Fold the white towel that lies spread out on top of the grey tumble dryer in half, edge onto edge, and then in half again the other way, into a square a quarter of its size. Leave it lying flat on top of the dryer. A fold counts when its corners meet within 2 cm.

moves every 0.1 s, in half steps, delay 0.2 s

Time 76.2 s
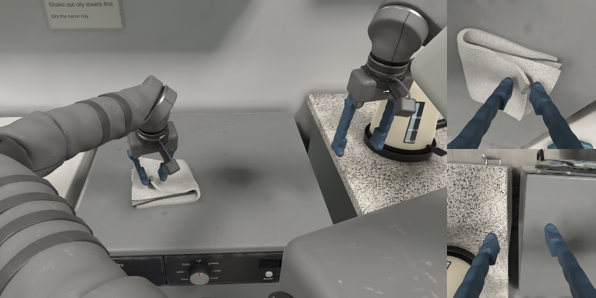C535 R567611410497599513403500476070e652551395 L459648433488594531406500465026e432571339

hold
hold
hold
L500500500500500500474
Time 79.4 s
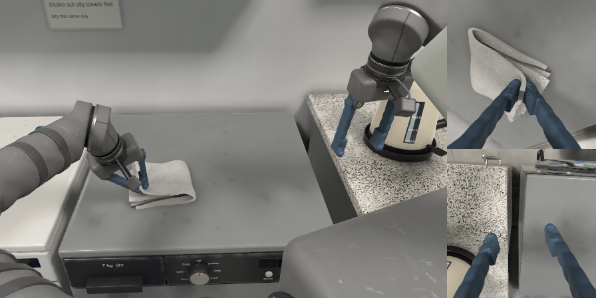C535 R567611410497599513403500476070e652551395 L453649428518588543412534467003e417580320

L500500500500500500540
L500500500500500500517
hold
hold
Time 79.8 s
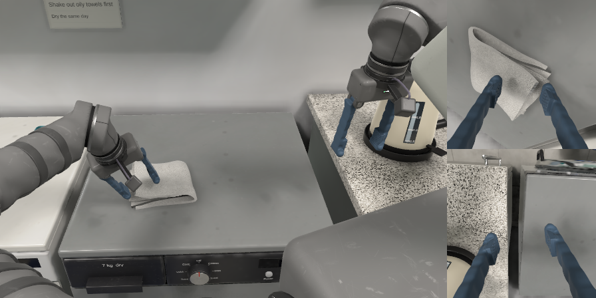C535 R567611410497599513403500476070e652551395 L453649428518588543412534467060e417580320

hold
L500498500
L496494498
L481486494496500502500
L465476487492498505500
L458454478483498512500
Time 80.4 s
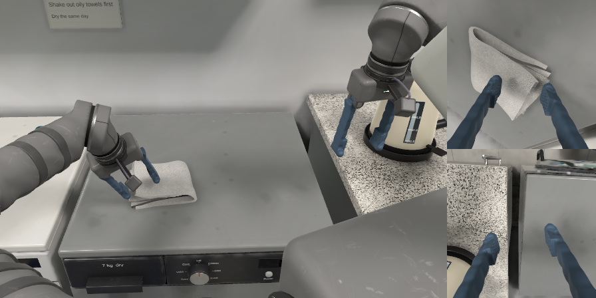C535 R567611410497599513403500476070e652551395 L453648428517589543412534467060e417580320

L463430471476496518500
L487408467470496523500
L509398465470496525500
L525404468472496521500
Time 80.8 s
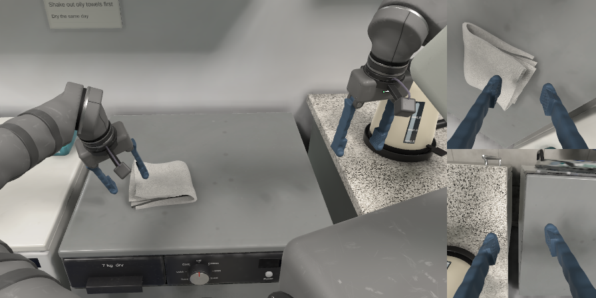C535 R567611410497599513403500476070e652551395 L447641424511593535411525463060e417575320

L532416473477498516500
L530436479483498512500e527448528
L525452486487498509500e522464520
L517470490
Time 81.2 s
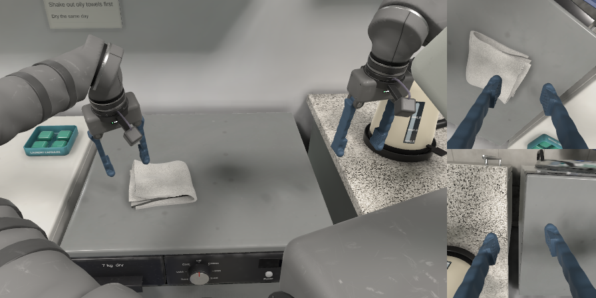C535 R567611410497599513403500476070e652551395 L450626419501598522409510459060e421560326

hold
hold
hold
hold
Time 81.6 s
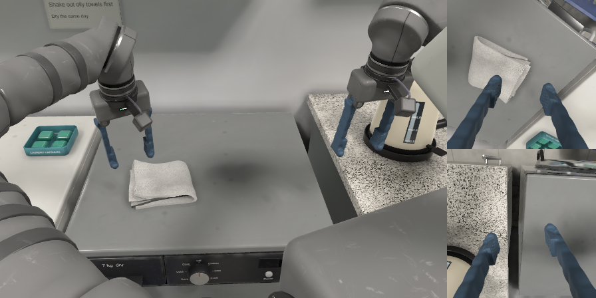C535 R567611410497599513403500476070e652551395 L453621418497598518409505458060e423556328

L495516516498502500460
L491536535498502502460
L483564558494500503460
L478582572494500505500
L477598576494500505460
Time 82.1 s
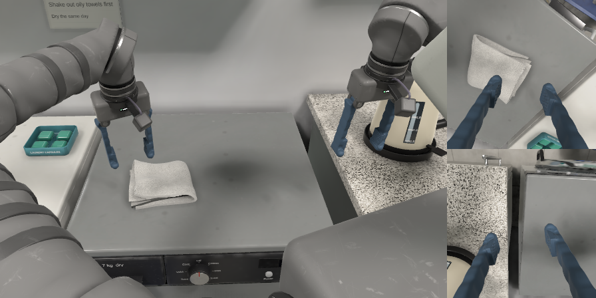C535 R567611410497599513403500476070e652551395 L452624421497599517409504458056e425557330

L478604570495500507500
L484600550
L491592529
L497576510
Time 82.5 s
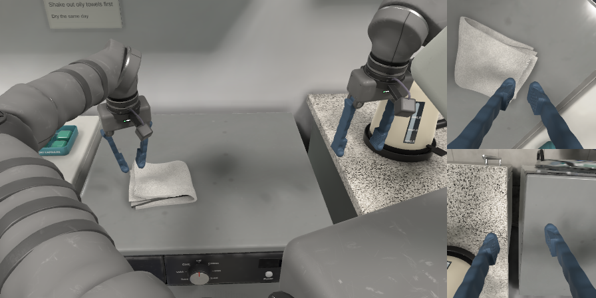C535 R567611410497599513403500476070e652551395 L448639432495599512409501458020e434564341

L498562502
L500546502
L500536500
L500524500
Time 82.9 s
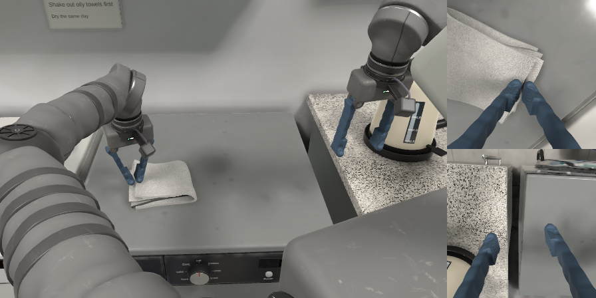C535 R567611410497599513403500476070e652551395 L448651434494599512409500458003e439572345

L502518500
hold
hold
hold
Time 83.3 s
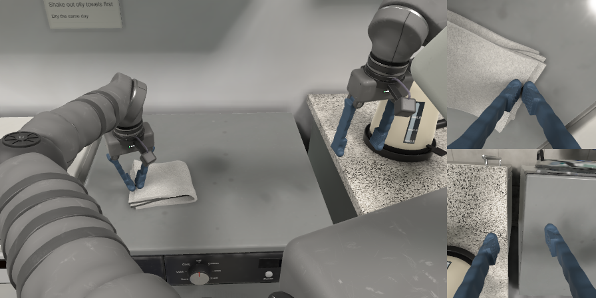C535 R567611410497599513403500476070e652551395 L447655434494599512409500458003e439574345

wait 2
L500486500500500500540
L500468500500500500540
L500442498500500500540
L501422492500500500540
L506406479502500498540
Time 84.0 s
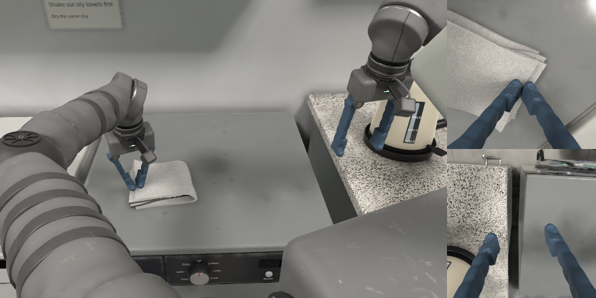C535 R567611410497599513403500476070e652551395 L448654434494599513409500458003e439574345

L511398465504500498540
L516398448506500495540
L518404436506500495540e440450439
L518416434504500496520
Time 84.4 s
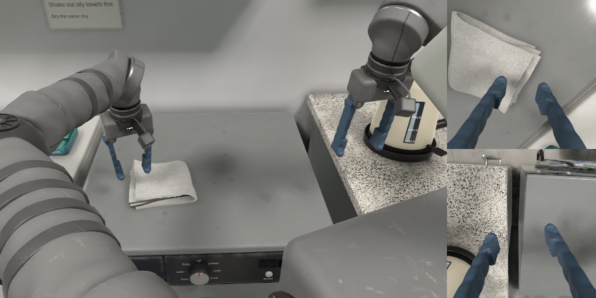C535 R567611410497599513403500476070e652551395 L448640432494599514409500458054e435565342

L517432440504500496500
L514448455
L511462465502500498500
L506478479
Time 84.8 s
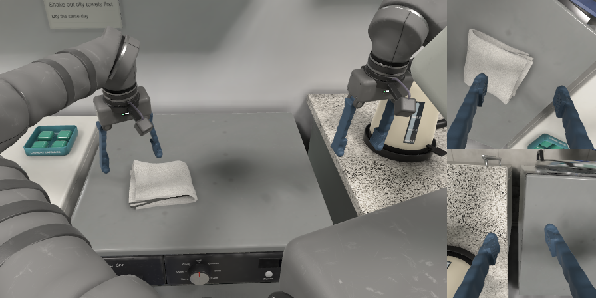C535 R567611410496599513403500476070e652551395 L451626422496598517409504458100e426558332

hold
L500496496
hold
hold
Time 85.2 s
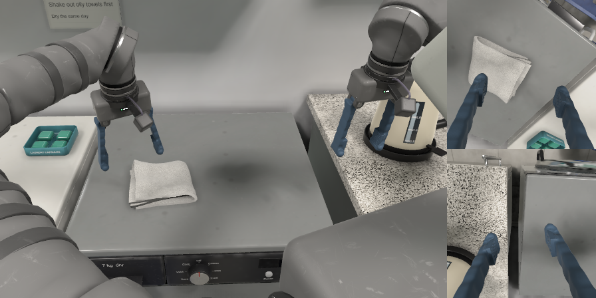C535 R567611410497599513403500476070e652551395 L453621418497598518409505458100e423555329

hold
L496512518500500500460
L491524539502500502460
L484544568503500506460
L477556586505500508460
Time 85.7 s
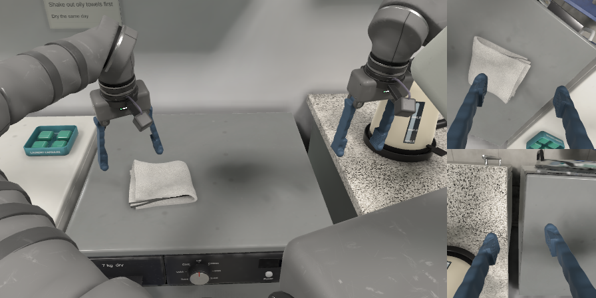C535 R567611410497599513403500476070e652551395 L453621418497598518409505458100e424555329

L476564596505500510460
L475568601507500509460
L476574594505500508460
L479580584505500508460
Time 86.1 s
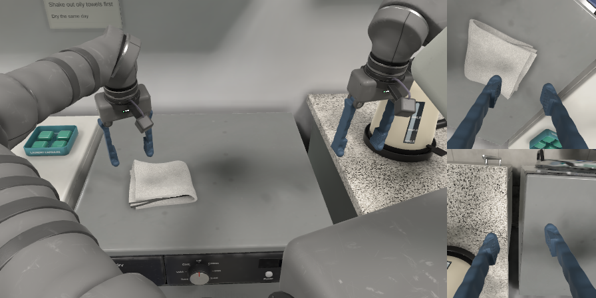C535 R567611410497599513403500476070e652551395 L450629430494598519409503458060e430560337

L483580562505500506465
L490578541
L494568523
L497560514
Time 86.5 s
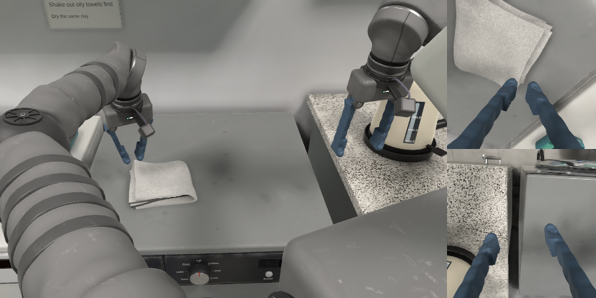C535 R567611410497599513403500476070e652551395 L446641444491597520409500458005e442568348

L499548508
L498540502
L498528502
L500520500
